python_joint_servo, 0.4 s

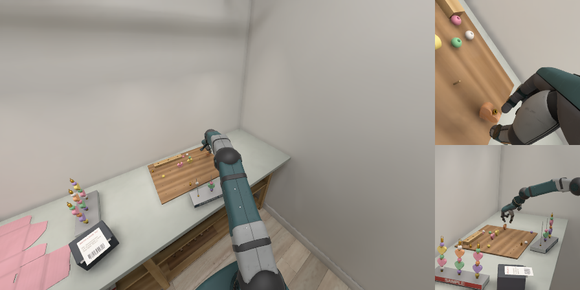R joints 13 59 52 29 -25, 816 -174 72, 3 -27 -96, 99 12 0, 12, tips 15 27 124, 16 66 125, 7 43 74. Torso joints 568. Base. Camera 20 135 717, 74 -35 -57, -43 -90 0
arm.servo_j([0.225, 1.036, 0.910, 0.499, -0.441])
arm.gripper.move(0.012)
arm.move_thumb(0.015, 0.027, 0.124)
arm.move_index(0.016, 0.066, 0.125)
arm.move_middle(0.007, 0.043, 0.074)
torso.move(0.568)
base.move(0.000, 0.000, 0.000)

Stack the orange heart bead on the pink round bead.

arm.servo_j([0.218, 1.127, 0.788, 0.529, -0.442])
arm.move_thumb(0.015, 0.028, 0.124)
arm.move_middle(0.007, 0.043, 0.075)
